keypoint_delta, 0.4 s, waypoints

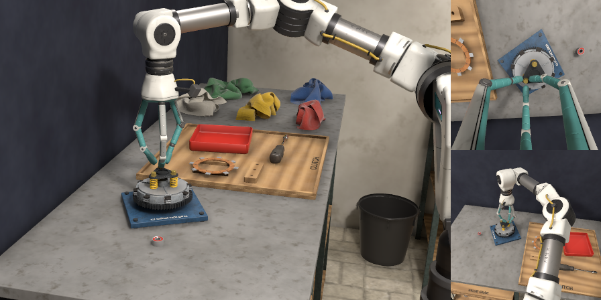R -135 498 1313, 0 100 0, -73 0 -68, 17, tips 0 -15 200, 13 8 200, -13 7 200. Base. Camera 609, 1 34 94, 100 -2 0

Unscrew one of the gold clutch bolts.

R500505499502501490499501510t500500500i499500500m500500500
